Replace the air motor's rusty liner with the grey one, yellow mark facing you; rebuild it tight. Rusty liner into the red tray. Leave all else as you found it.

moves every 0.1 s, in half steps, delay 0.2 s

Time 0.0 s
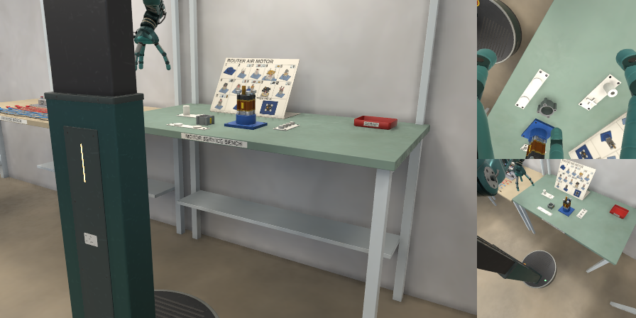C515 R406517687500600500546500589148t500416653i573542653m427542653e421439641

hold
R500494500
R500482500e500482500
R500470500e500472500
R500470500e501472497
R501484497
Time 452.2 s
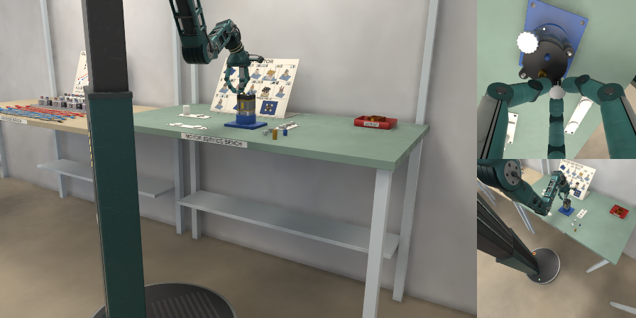C515 R501539669500600500423500436016t500484651i514508651m486508651e466499598

R499500503497628499500
R501498502497618499500t500506497i490494495m510494495
R501498502499572498500t500502499i496498498m503498498
R501498502500514500500t500499500i501500500m499500500
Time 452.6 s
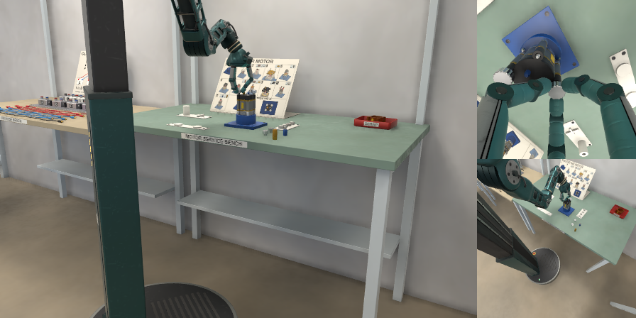C515 R501539669500600500401500517016t500484651i514508651m486508651e466492609

R500498500501448502500t500499500m499501500
R500496500499402503500t500499500i501500500m499501500
R499496498500378500500
R499498498500374500500
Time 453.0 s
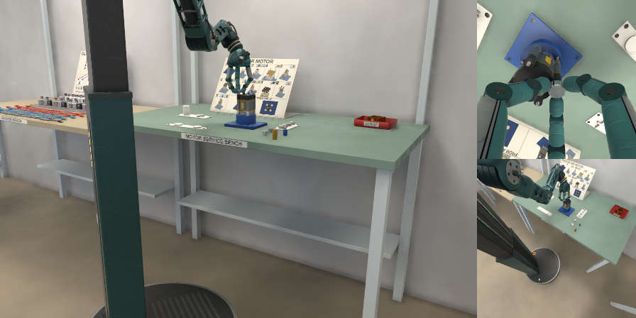C515 R501538669500600501406500533019t500482651i516509652m485509651e467490612

R499502498502374499500
R502502499502382499500t500497501i499499500m500500501
R502502499501426497500i497498501m502499501
R502502499502474499500i500500501
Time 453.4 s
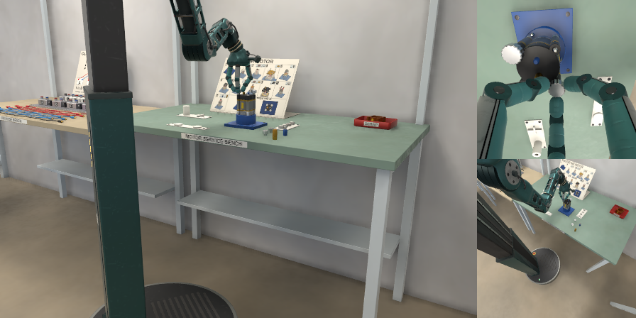C515 R501538669499600499414499450021t500482651i517510652m484509651e466498600

R500504500500502500500t500503499i496498498m504498498
R500504500500516500500t500509497i490494494m510494494
R500502500498554501500t500512495i485491491m514492491
R500500500501596502500
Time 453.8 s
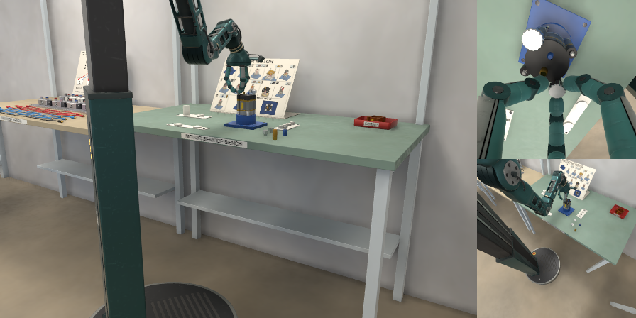C515 R501538669500600500434500425021t500480652i516509652m485509652e467499597

R500500500500622500500
R500500500499626498500
R501500502499628498500
R501500502500618500500
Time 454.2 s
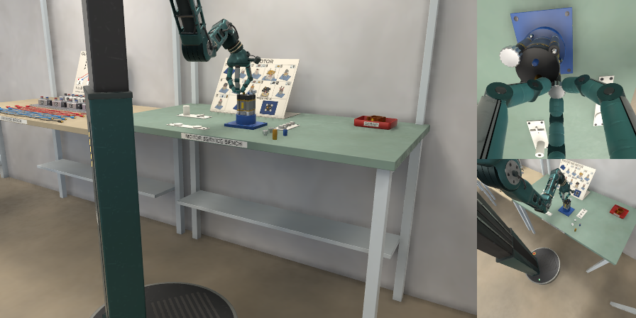C515 R501538669499600500404499473016t500484651i514508651m486508651e466496603

R501498502500576500500
R503498501498532501500
hold
hold
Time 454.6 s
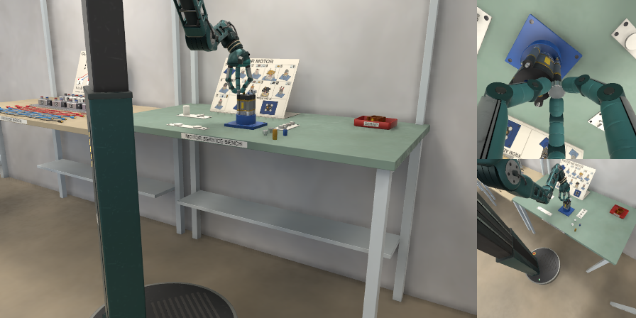C515 R501539669500600500412500547016t500484651i514508651m486508651e468488614

R500500500502492499500t500506497i490494495m510495495
R500498500502480499500t500502499i496498498m503498498
R500498500501442502500t500499500i501500500m499500500
R501496502501402502500t500499500
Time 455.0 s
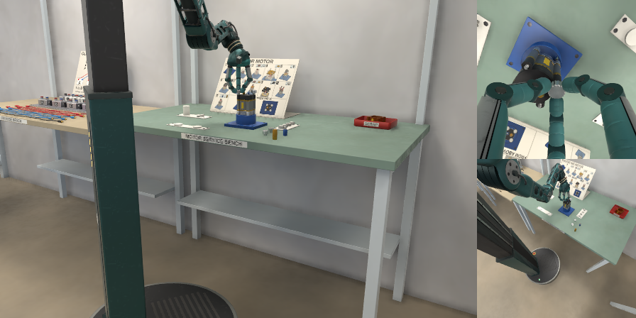C515 R501538669500600500413500548016t500484651i515508651m486508651e468487615

R500496500500378500500m499501500
R499498498502372499500
R501500497502372499500i499500499
R501502497502382499500t500497502i501501501m500500502
